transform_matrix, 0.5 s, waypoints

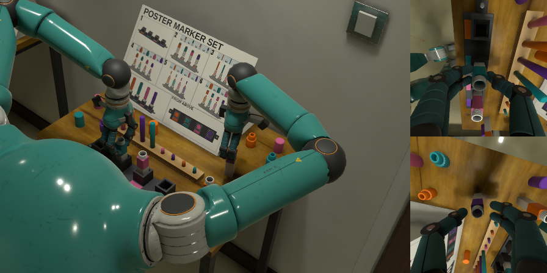R 531 -150 98, 1 0 -100, -99 -12 -1, 40, tips 0 -29 146, 12 28 146, -12 28 146. L 396 115 83, 0 -1 -100, 99 -17 0, 22, tips 0 21 145, 12 -17 147, -12 -18 147. Base. Camera -436 -502 1069, 67 30 -67, 47 -88 7
right matrix: 0.124 -0.992 0.008 0.531 -0.992 -0.124 0.002 -0.150 -0.001 -0.009 -1.000 0.098; gripper: 0.040; thumb: 0.000 -0.029 0.146; index: 0.012 0.028 0.146; middle: -0.012 0.028 0.146
left matrix: 0.169 0.986 -0.003 0.396 0.985 -0.169 -0.013 0.115 -0.013 -0.001 -1.000 0.083; gripper: 0.022; thumb: 0.000 0.021 0.145; index: 0.012 -0.017 0.147; middle: -0.012 -0.018 0.147
base: 0.000 0.000 0.000

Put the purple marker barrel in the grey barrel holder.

right matrix: 0.124 -0.992 0.007 0.531 -0.992 -0.124 0.002 -0.151 -0.001 -0.007 -1.000 0.075; gripper: 0.023; thumb: 0.000 -0.020 0.146; index: 0.012 0.020 0.146; middle: -0.012 0.019 0.146
left matrix: 0.161 0.987 -0.002 0.400 0.987 -0.161 -0.013 0.119 -0.013 0.000 -1.000 0.130; gripper: 0.051; thumb: 0.000 0.034 0.145; index: 0.012 -0.034 0.147; middle: -0.012 -0.034 0.147
